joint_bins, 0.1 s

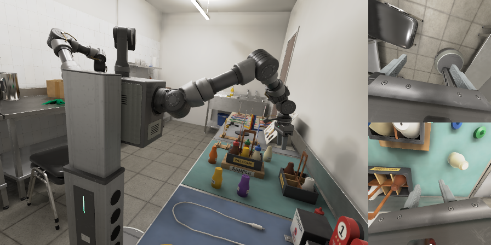R joints -27 129 -22 81 -39 34 -2, 395 -745 144, 4 -13 -99, 96 27 0, 46. L joints -18 131 18 113 -68 33 133, 416 478 236, 0 0 -100, 0 -100 0, 110. Torso joints 698. Base. Camera -633 -534 462, 92 30 -27, 34 -93 10

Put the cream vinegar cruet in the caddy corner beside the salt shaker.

116 132 137 123 132 131 125 107 128 128 128 128 128 128 128 255 128 128 128 128
